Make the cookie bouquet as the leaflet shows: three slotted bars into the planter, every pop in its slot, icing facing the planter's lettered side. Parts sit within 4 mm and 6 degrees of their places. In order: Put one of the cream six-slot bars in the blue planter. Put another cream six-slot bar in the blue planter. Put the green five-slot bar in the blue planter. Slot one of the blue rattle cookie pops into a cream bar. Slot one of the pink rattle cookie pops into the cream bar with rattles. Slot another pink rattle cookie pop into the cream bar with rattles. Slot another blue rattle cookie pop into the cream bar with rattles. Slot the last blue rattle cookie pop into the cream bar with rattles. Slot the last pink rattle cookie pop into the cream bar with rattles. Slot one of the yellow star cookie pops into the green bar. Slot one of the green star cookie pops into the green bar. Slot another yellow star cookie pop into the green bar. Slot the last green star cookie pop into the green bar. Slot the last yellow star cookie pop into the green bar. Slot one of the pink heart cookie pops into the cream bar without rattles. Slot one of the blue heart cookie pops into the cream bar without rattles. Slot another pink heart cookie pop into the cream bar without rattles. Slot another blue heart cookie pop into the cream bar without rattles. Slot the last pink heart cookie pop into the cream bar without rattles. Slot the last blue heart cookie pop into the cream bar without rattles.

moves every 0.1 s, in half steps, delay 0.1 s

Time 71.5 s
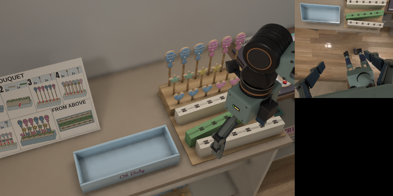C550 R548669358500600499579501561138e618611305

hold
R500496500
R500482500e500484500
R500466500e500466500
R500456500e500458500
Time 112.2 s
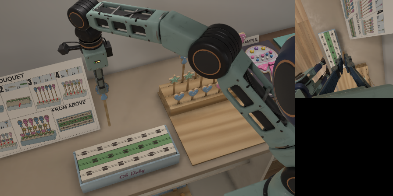C550 R454694423500600500469500595007e530620379

R428500425
R432502429
R451516450
R470528470
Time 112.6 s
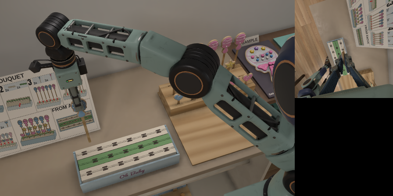C550 R440694408501600500468500595007e520629373

R487526487
R495516497500500503500
R500508500
hold
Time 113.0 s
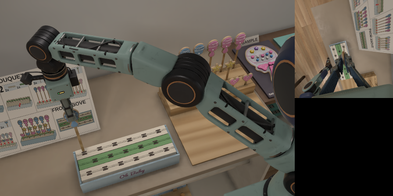C550 R434700402500600500468500595007e517632372

hold
hold
R504504499
R506508498
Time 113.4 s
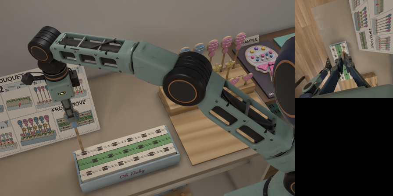C550 R435700402500600500468500595007e517631372

R505510496
R502510499
R500510500
R500510500
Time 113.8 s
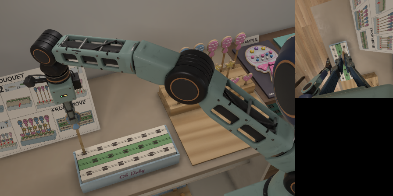C550 R435702402500600500469500595007e518629371

R500510500
R500510500
R500510497502500499500
R500510497
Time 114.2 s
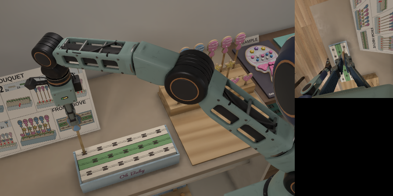C550 R435704402500600500469500595007e518630372

R502510496
R502510499503500500500
R502510499
R500510497
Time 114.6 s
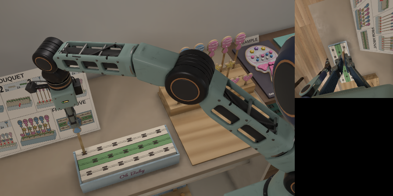C550 R435707401499600502468498595007e518629371

R500510497
R500510497502500499500
R502510496
R502510499
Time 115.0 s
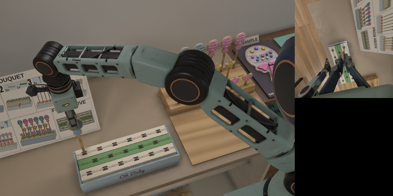C550 R435709401500600503468497595007e518629370

R501508502
hold
R500506500
hold
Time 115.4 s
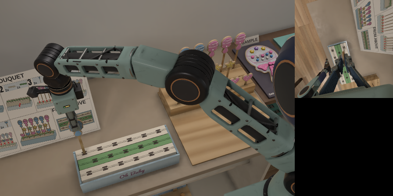C550 R436710401500600502469497595007e518629370

hold
R500502500500500500510
hold
hold
hold
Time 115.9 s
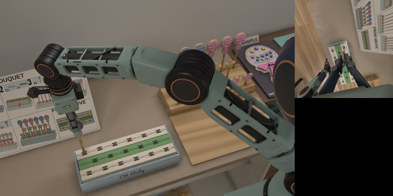C550 R436711401499600503469497595015e518629370

hold
hold
R500484497
R500466497
R500446497
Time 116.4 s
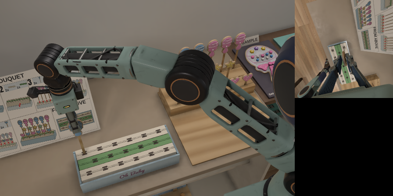C550 R436710400500600502469498595017e518628370

R504436502
R516440513
R532456526
R557478547e538458508
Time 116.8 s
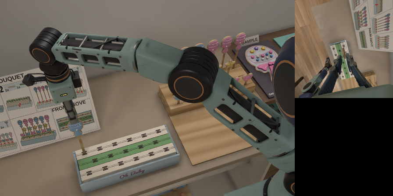C550 R437697401499600503468497595017e521625370

R578496563
R588504570
R587504568499500498500
R586504569
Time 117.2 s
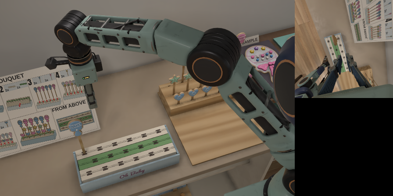C550 R452694414499600503468497595017e531615373

R586504569
R588504573
R586504569499500498503
R584504568
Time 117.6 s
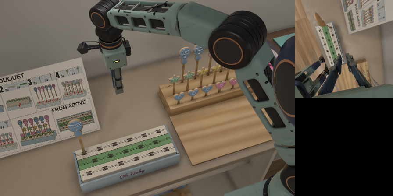C550 R471695430499600502468498595017e542609378

R586504569
R587504571
R587504571
R587504571
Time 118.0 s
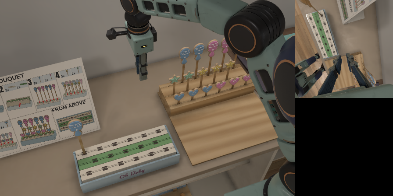C550 R488696443499600502468498595020e551607383

R586504569499500498500
R587506571
R585506572
R586504569
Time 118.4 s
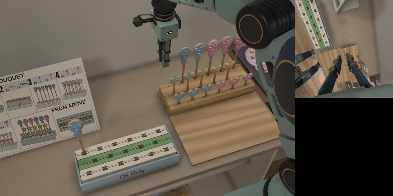C550 R509697461500600501468499595020e558608389

R586504569
R586504569
R584504571
R584504571500500500500
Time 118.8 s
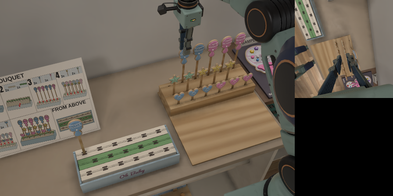C550 R528698477500600501468499595020e564612397

R586506569499500498500
R584506571
R580508566
R559518550
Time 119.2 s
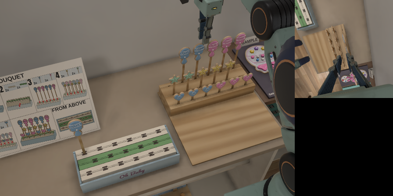C550 R547699492500600500468500595020e571620408

R535528530
R513526513
R503516503
R500508500
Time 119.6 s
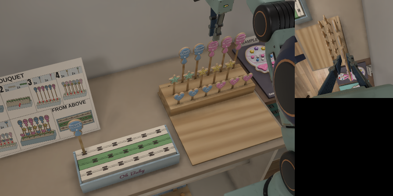C550 R556704500500600500468500595020e574627414

hold
hold
hold
R500516500e493504501
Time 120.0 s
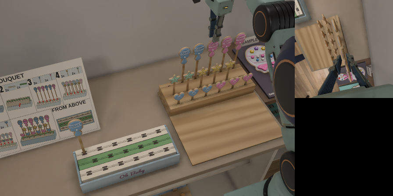C550 R556705500500600500468500595020e574627414

R500534500500500500496e493508504
R500546500e497508505
R500548500500500500495
R500536500
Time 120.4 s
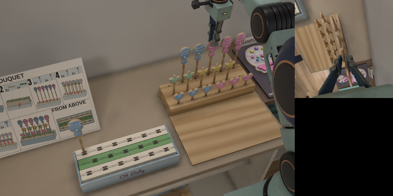C550 R556713500500600500468500595015e573628415

R500520500
hold
R500502500
hold
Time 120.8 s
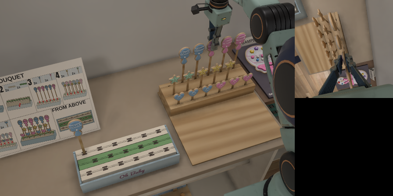C550 R556717500500600500468500595013e573630415

R500500500500500500494
R500502500
hold
hold
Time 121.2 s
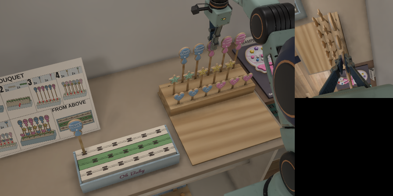C550 R556717500500600500468500595008e573630415

hold
R500502500500500500497
hold
hold
R500486500
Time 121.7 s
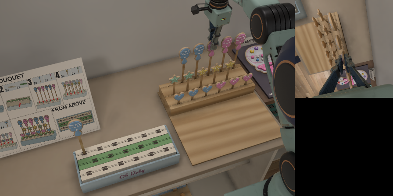C550 R556717500500600500468500595007e573630415

R500468500
R500444500
R500430500
R496428493
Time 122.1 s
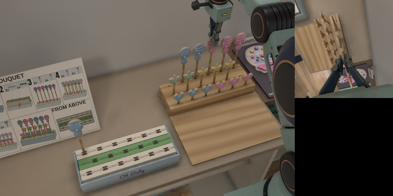C550 R556710500500600500468500595007e573628414

R488438479
R466460455
R444484438
R417496444
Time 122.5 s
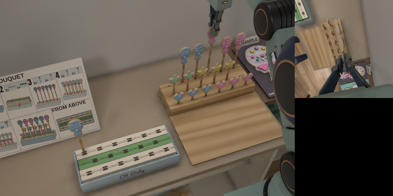C550 R553697495500600500468499595007e572621409

R404498459
R395500467
R395498467
R395496464
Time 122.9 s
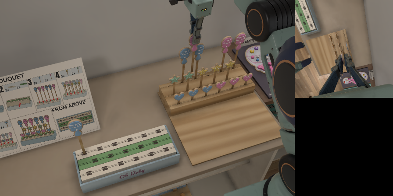C550 R533696485500600500468500595007e565617403

R394496466
R395498467
R398500465
R403498455
